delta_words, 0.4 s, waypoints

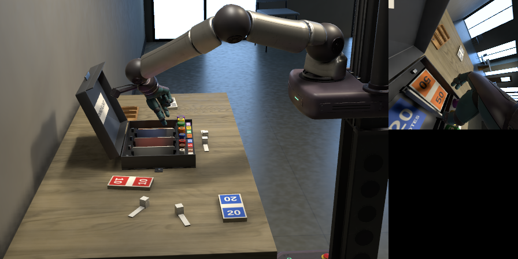R -110 610 1632, 40 91 0, -3 1 100, 65, tips 15 7 124, 24 87 125, 7 87 125, -10 43 57, -22 42 51. Base. Camera 671, -1 37 93, 100 1 0

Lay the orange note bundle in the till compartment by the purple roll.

R up 4 open 1t500499500i500501500m500501500r500499508l501497508 B500500500
